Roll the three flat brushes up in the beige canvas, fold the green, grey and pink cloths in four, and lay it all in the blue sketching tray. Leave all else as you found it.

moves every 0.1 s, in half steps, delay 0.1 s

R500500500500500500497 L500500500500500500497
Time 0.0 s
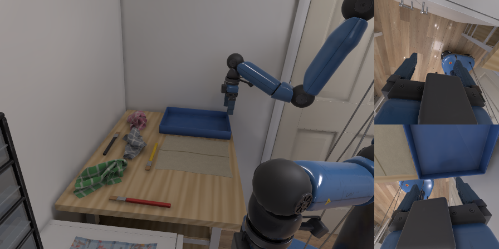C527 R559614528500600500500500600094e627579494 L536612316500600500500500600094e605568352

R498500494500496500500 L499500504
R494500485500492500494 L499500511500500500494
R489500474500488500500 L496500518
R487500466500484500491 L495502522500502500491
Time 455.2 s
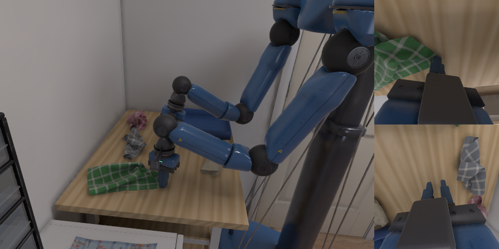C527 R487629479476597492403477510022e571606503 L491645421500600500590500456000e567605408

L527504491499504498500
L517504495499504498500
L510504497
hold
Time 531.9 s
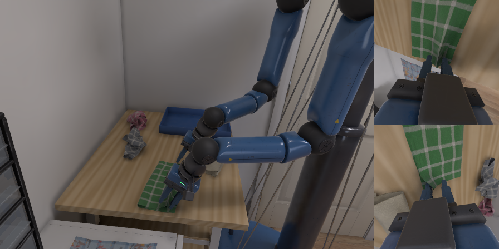C527 R505640451457590507412457517026e589578501 L493640396456590508588544484026e598579403

R517474495 L518474497
R522472496 L522472496
R522470496 L522472496
R520474497 L520476497
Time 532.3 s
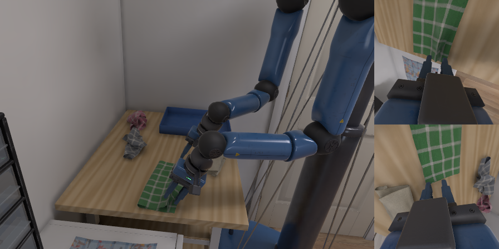C527 R509635450457590507412456517026e591578502 L498634396456590508588545484026e602579403

R516482498 L515482496
R510490497 L508490498
L502496499
hold
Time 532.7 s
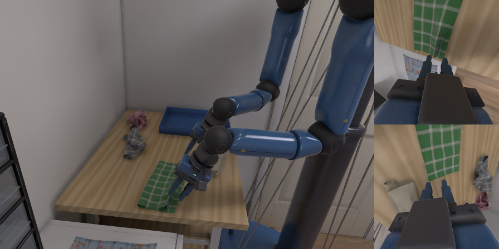C527 R512631450457590507412456517026e593579503 L500631395456590508588545484026e605579404

hold
R498500501498504499500 L498502501498502494496
R496500499498510499500 L497502503497502488492
R495500497498514499500 L493504504498500486500
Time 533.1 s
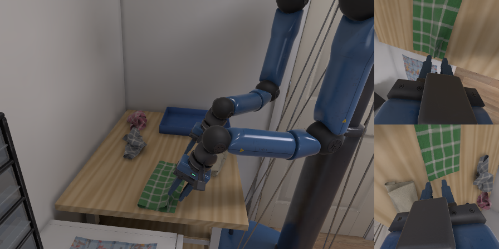C527 R512631450458590507412457520026e593578503 L500631395459591507589542483026e604579404

R495498497495516497503 L490506503498500484489
R493500498495518495500 L488508501495502483500
R491500496495522495500 L488508503495502481496
R490498494495524495500 L491508504496502478500
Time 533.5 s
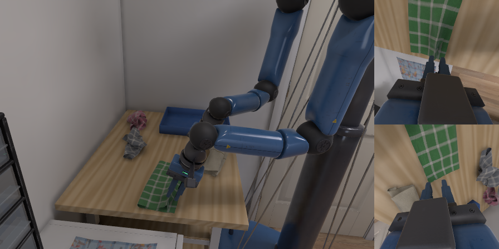C527 R510631449461592509414460532026e590578501 L498633396471595505594530481011e596579403

R492498494492526494500 L490510503497500480500
R492498494492528494500 L490512503495500483500
R490498494492528494500 L490512503495502483496
R488498495492530494500 L490510503498502484500
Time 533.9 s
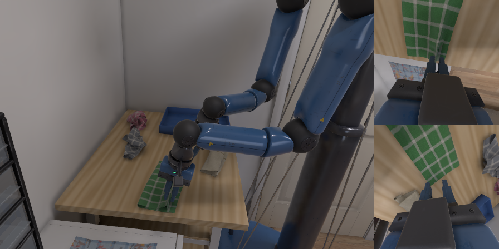C527 R508631448467594512421466551029e586577497 L496635396485599502597515480005e585578402

R488498493492532494503 L490510503499500488495
R490498492492532494500 L492512502497500490500
R490498492490532492504 L496514501
R490498492490534492500 L498516501499500498500
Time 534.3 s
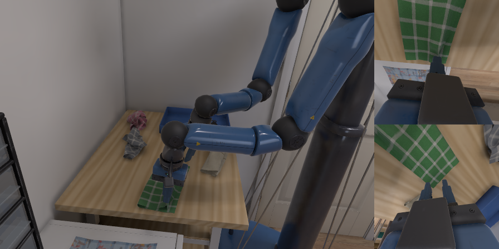C527 R506631446475596513435474571031e581575493 L494638397494600501598506479000e577576402

R490498492492534492500 L501518502
R489498490492532494500 L500516500
R487498491492532494500 L502512499
R487498491490534492500 L506510498
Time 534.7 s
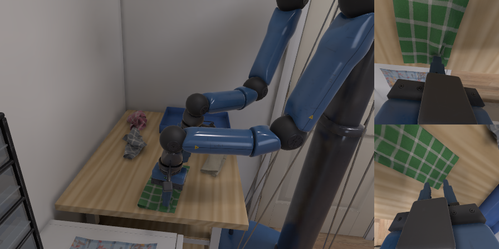C527 R503630444483598511454482587033e575573489 L494642397495600501598506479000e576576402

R490498492490532492503 L510510497
R490496492492530494500 L510508497
R490496492492530494500 L510504499
R490498492492528494500 L508502500
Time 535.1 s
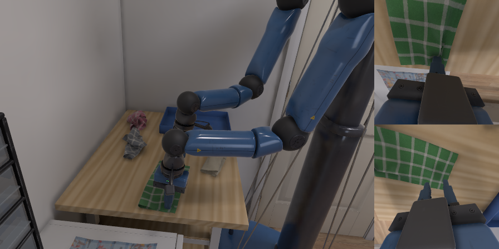C527 R501630442491599508476490597034e570570487 L495644397494600501598506479000e578576401

R492498492493526496500 L506500498
R492498492493524496500 L504500499
R492500494495522495500 L504500499
R492498494495520495500 L504492499
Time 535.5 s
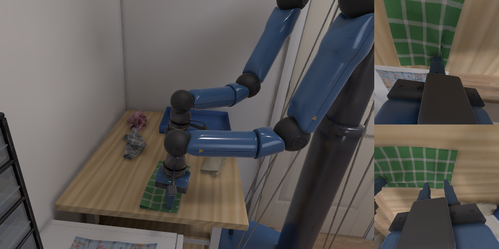C527 R499630441497600504495496600036e566568486 L496644396494600501598506479000e579577402

R493496496495518497503 L504482499
R495498497497514497500 L504474499
R497500497497512497504 L504470499
R497498497498508499500 L502472499
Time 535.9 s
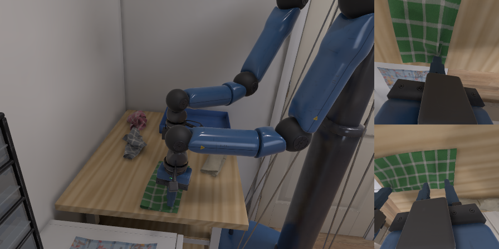C527 R497629440500600501508499600040e563567485 L497640396494600501598506479000e580577402

R498498499498504501500 L502478499
L500488500
L500496500
hold
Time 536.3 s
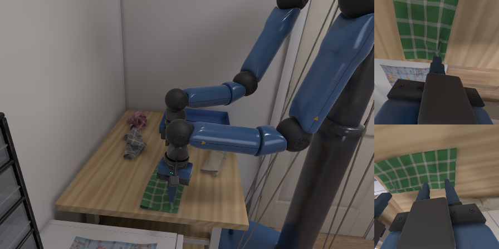C527 R497629439500600500511500599040e563567485 L497636396494600501598506479000e581577402

hold
R497500490 L502490491499500502510
R495502481500502500497 L501478481500500506500
R493500473500504500500 L501470471501498510500
R491502467 L502464462500498515513
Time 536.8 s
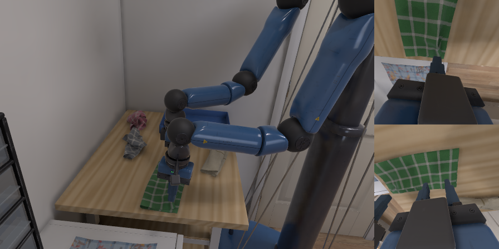C527 R496630437500600500512500599040e561566483 L498634394492600501598508479000e582577401

R488502462500502500500 L503458458500498515500
R488500462500504500500 L501456458500498515509
R486500464 L502460460500498515500
R489502468500502500500 L501464465499498513504
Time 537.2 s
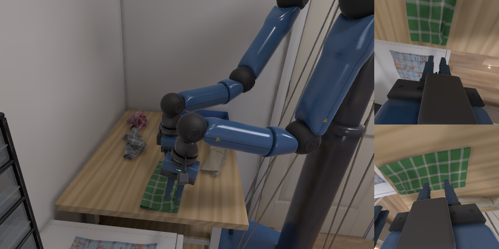C527 R494630429500600500514500599037e557561477 L498625385481598500596518481018e587578400

R491500475 L502472475500498508500
R494500485498502501500 L502482483500500506500
hold
L499496498
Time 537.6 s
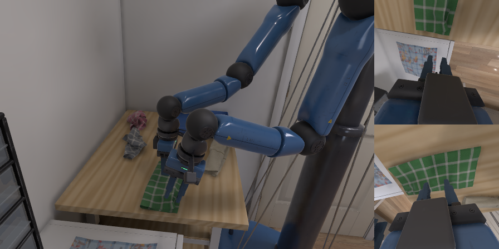C527 R492630424500600500516500599037e553556473 L498619379474597500595526482022e589578400

hold
hold
R500500500 L500502500
R500510500e499508498 L500510500e500510500
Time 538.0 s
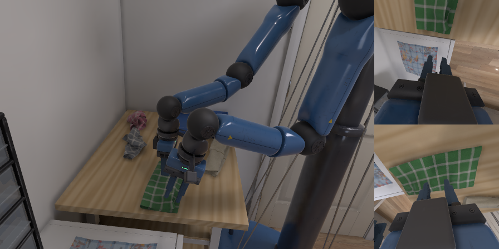C527 R492630424500600500516500599037e553556473 L498618379474596500595526481022e589578400

R500526500e499524498 L500526500e500526500
R500538500e499536498 L501540502e500538500
R499542498e499540498 L500542500e500542500
R500538500e500542500 L500538500e500542500
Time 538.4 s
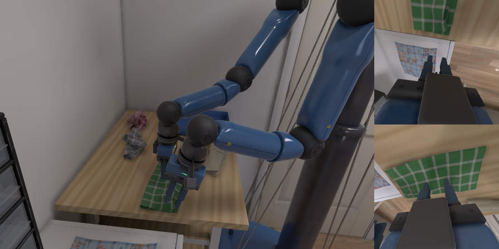C527 R492636424500600500516500599037e553560473 L498624379474596500595526482022e589583400

R500526500e502534499 L500526500e498534501
hold
hold
hold
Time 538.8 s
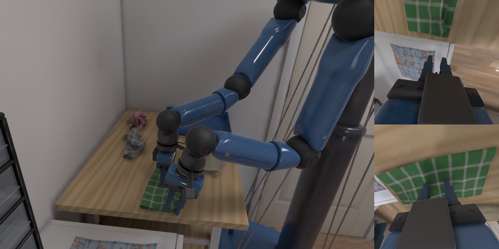C527 R492642424500600500516500599037e553567473 L498630379474596500595526482022e589590400

hold
hold
R500506500
R502512499
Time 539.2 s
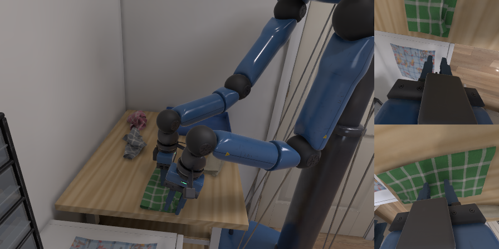C527 R492642424500600500516500599037e553567473 L498630379474596500595526482022e589590400

R502514501
R502512501502500499500
R500506500
R499502498500500500497
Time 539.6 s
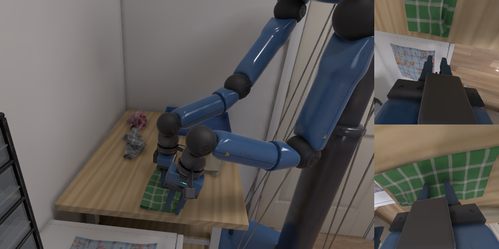C527 R492644424500600500516500599037e552566472 L498630379474596500595526482022e589590400

R500500500500500500496
R500500500500500500508
hold
R500500500500500500503
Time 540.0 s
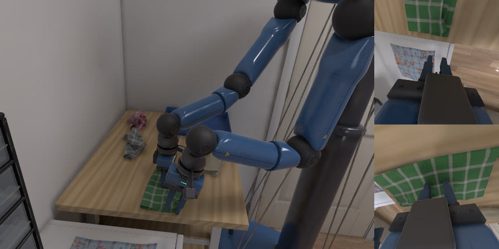C527 R492645424500600500516500599033e552566472 L498630379474596500595526482022e589590400

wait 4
R501502502
R501504502
R500508500
hold
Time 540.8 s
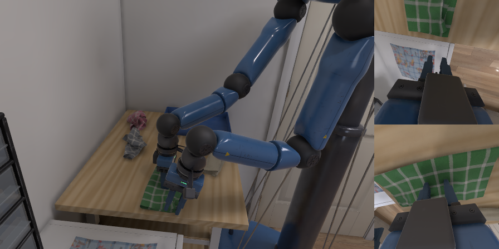C527 R492645424500600500516500599036e552566472 L498630379474596500595526482022e589590400

R502508501
hold
R502510501500500500497
hold
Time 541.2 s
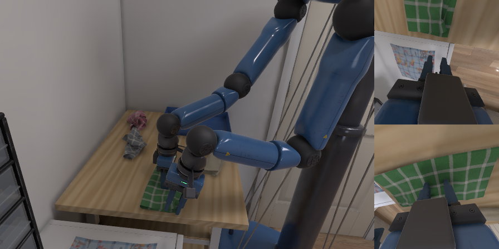C527 R492645424500600500516500599036e552566472 L498630379474596500595526482022e589590400

hold
R501508502
R501508502502500499496
hold
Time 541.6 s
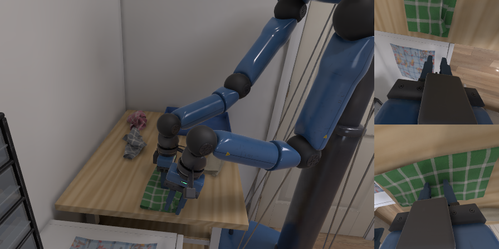C527 R492645423500600500516500599033e552566472 L499630379474596500595526482022e589590400

hold
hold
R502508501500500500497
hold
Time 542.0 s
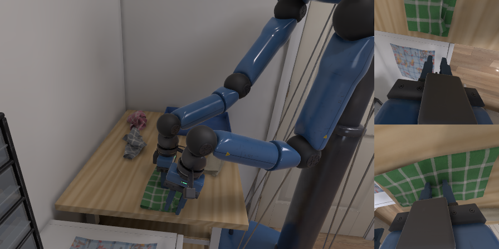C527 R492645423500600500516500599027e552566472 L498630379474596500595526482022e589590400

hold
hold
R502510501499500498495
hold
R503508503
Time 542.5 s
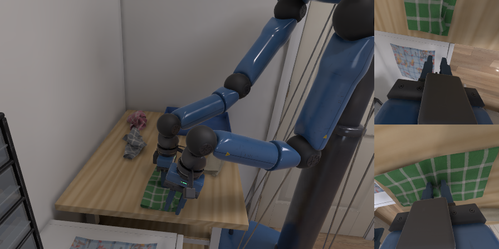C527 R492645423500600500516500599023e552566472 L498630379474596500595526482022e589590400

hold
R502508501502500499497
hold
hold
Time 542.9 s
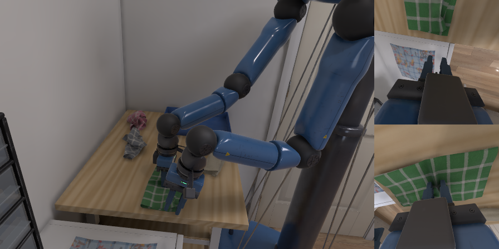C527 R492645423500600500516500599020e552566472 L498630379474596500595526482022e589590400

hold
R502510501500500500496
hold
R503508503
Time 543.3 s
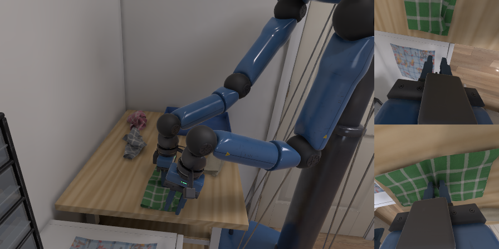C527 R492645423500600500516500599016e552566472 L498630379474596500595526482022e589590400

hold
R503508503499500498496
hold
R502510501
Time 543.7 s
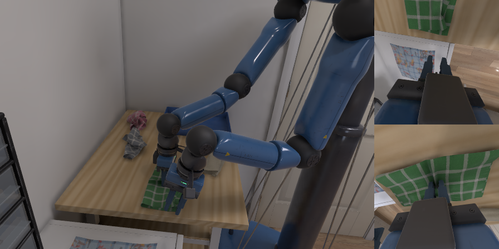C527 R492645423500600500516500599013e552566472 L498630379474596500595526482022e589590400

R502510501502500499500
R502508501502500499497
hold
hold
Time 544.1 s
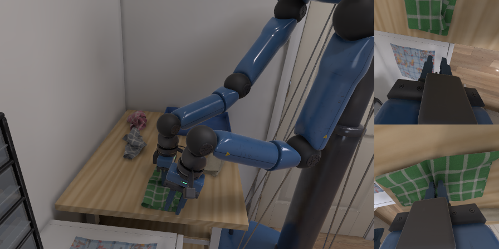C527 R492645423500600500516500599010e552566472 L498630379474596500595526482022e589590400

R503510503
R503510503500500500497
R503510503500500500505
R503510503502500499503
hold
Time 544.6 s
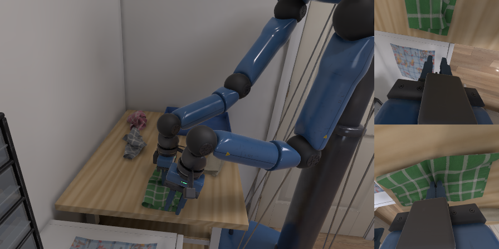C527 R492645423499600500516500599005e552566472 L498630379474596500595526482022e589590400

R502510501499500498497
hold
hold
R503508503502500499506
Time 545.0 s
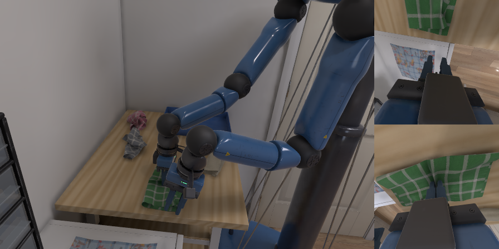C527 R492645423500600500516500599006e552566472 L498630379474596500595526482022e589590400

hold
R502510501
R502510501500500500495
hold
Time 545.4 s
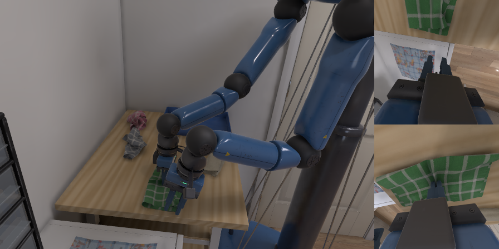C527 R492645423500600500516500599002e552566472 L498630379474596500595526482022e589590400

hold
hold
hold
R502508501
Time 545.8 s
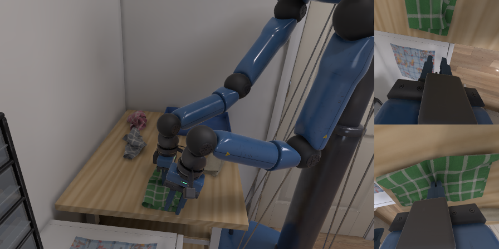C527 R492645423500600500516500599002e552566472 L498630379474596500595526482022e589590400

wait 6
R503506503499500498510
R503502503499500498512
R503500503
R501496502502500499517
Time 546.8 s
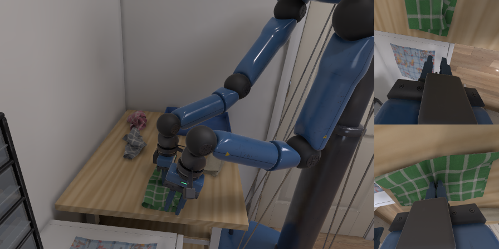C527 R492645424500600500516500599013e552566472 L498630379474596500595526482022e589590400

hold
R500496500500500500511
R500496500
R500496500500500500510
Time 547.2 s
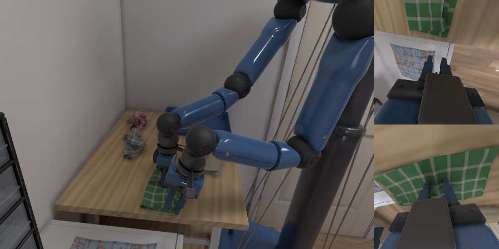C527 R492644424501600500516500599035e552566472 L498630379474596500595526482022e589590400

hold
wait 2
R500498500 L500498500
Re503514503 Le498510499
R500498500e505528505 Le496522499
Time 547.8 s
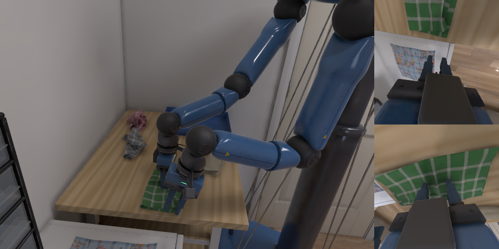C527 R492644424501600501516499599045e552566472 L498630379474596500595526482022e589590400

Re505536505 Le493528498
Re505534505 L500498500e493528498
Re503530503 Le493524498
R502500499 L500500500
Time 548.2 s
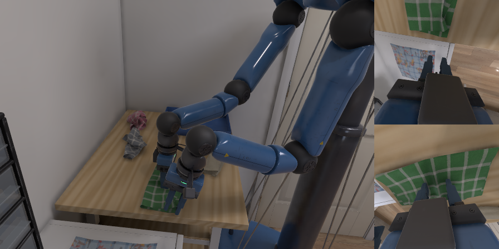C527 R492643424500600500516500599045e553573473 L498630379474596500595526482022e588595400

Re500510500 Le498508499
R500500500
hold
hold
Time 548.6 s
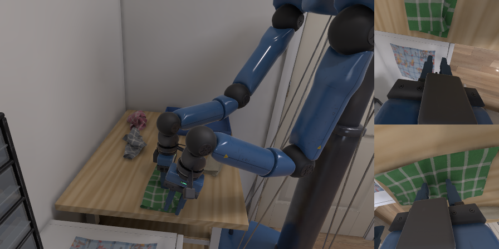C527 R492644424501600500516499599045e554576473 L498630379474596500595526482022e587597399

hold
R492496502500500500510
R480492503500500500520
R472490503
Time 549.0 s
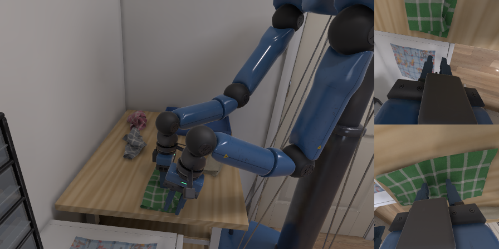C527 R491643424501600501516499599045e553576473 L498630379474596500595526482022e587597399

R468492504500500500527
R460496506499500502500
R456502507500500506525
R460504506502500508500
